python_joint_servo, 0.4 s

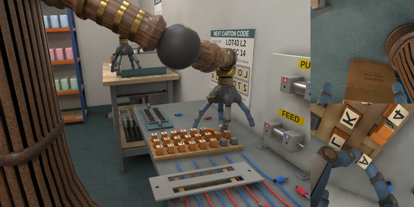R joints 11 60 -89 72 61 -82 -26, 693 68 872, -1 0 -100, 3 100 0, 15, tips 0 -17 179, 121 0 174, 0 18 179, -121 0 174. L joints 107 119 -142 115 106 -34 143, 211 744 1022, 0 0 -100, 93 -38 0, 195, tips 0 110 179, 110 0 179, 0 -110 179, -110 0 179. Torso joints 476. Base. Camera 413 -862 1271, -1 96 -30, 100 -1 -5
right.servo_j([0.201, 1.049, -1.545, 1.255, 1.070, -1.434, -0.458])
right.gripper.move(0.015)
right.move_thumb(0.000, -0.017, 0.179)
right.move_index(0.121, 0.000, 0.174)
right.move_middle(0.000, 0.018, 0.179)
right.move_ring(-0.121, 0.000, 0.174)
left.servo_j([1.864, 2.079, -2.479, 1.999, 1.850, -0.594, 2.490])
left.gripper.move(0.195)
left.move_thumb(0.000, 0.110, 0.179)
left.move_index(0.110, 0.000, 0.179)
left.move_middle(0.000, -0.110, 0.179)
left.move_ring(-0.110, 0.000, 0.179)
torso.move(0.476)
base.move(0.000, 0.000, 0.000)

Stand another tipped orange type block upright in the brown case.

right.servo_j([0.198, 1.055, -1.544, 1.253, 1.075, -1.433, -0.459])
right.gripper.move(0.001)
right.move_thumb(0.000, -0.012, 0.176)
right.move_middle(-0.001, 0.009, 0.175)
right.move_ring(-0.121, 0.000, 0.175)
left.servo_j([1.865, 2.080, -2.478, 2.000, 1.850, -0.593, 2.490])
